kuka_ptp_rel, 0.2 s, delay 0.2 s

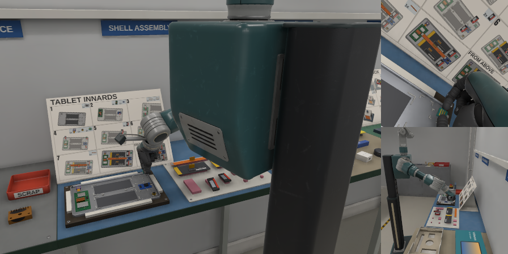R joints 65 31 -100 104 25 -80 103, 518 -47 31, 0 0 -100, 96 -27 0, 3, tips 18 33 107, 19 56 108, 6 44 66, -10 42 59, -22 40 53. Torso joints 760. Base. Camera -290 382 530, 74 -57 -35, -61 -79 0

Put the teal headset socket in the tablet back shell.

PTP_REL {A1 -0.07, A2 -0.05, A3 -0.01, A4 0.04, A5 -0.07, A6 -0.09, A7 0.07}
GRIP(0.4)
